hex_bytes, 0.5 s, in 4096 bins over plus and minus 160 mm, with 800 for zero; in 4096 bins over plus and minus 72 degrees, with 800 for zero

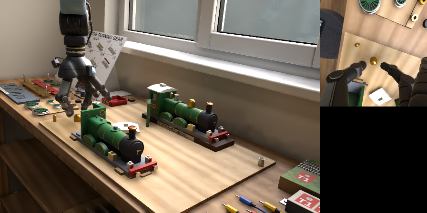R -254 338 990, 1 100 2, 53 -2 85, 39, tips 0 -32 176, 30 125 157, 0 30 178, -30 125 157. Camera 397, 2 30 95, 100 -7 0

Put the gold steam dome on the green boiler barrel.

7FE8019038008007F2CA28008468018008008008007C8801800800800
